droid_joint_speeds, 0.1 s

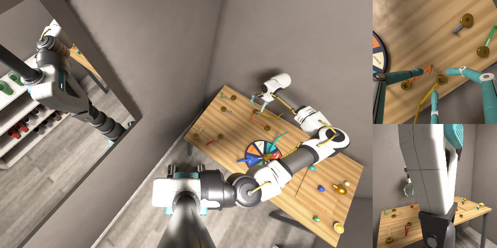R joints 100 68 -115 94 92 -74 39, 549 -495 937, 0 0 -100, 97 -24 0, 56, tips 0 -35 199, 29 17 199, -30 17 199. Torso joints 427. Base. Camera 38 -11 1926, 36 1 -93, 1 -100 -1

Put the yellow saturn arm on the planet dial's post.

[-0.43, -0.30, 0.02, -0.74, 0.11, 0.34, -0.84, 0.68, 0.000, 0.000, 0.000, 0.000, 0.000, 0.000, 0.000, 0.000, 0.000, 0.000, 0.000, 0.000, 0.00]
